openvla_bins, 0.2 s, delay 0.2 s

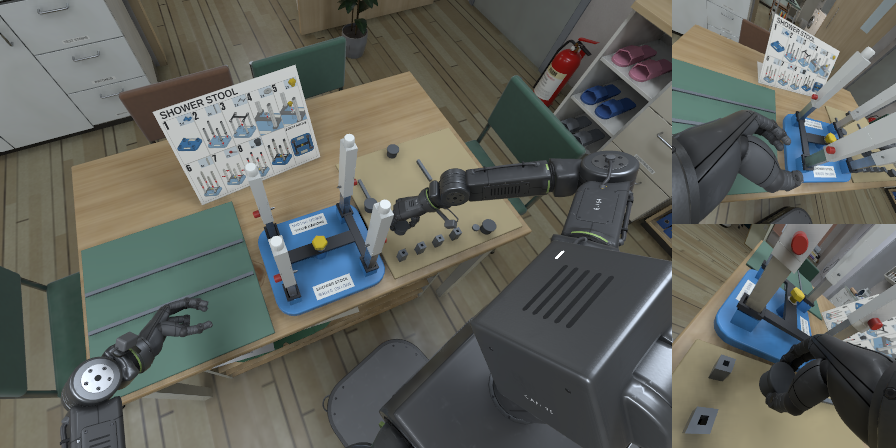R 183 6 968, -3 47 88, -100 0 -3, 28, tips 13 17 104, 19 59 105, 5 57 105, -8 34 51, -17 33 46. L -261 180 675, 85 -2 52, 45 54 -72, 36, tips 13 -15 104, 19 -63 106, 5 -64 105, -8 -34 55, -18 -33 50. Base. Camera 1683, 2 -47 -88

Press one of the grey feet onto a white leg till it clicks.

107 119 96 125 123 129 42 128 128 129 128 128 128 128 128 128 128 128 127 128 128 128 128 128 128 128 128 128 114 128 128 128 128 128 128 128 128 128 128 128 128 128 128 128 128 128 128
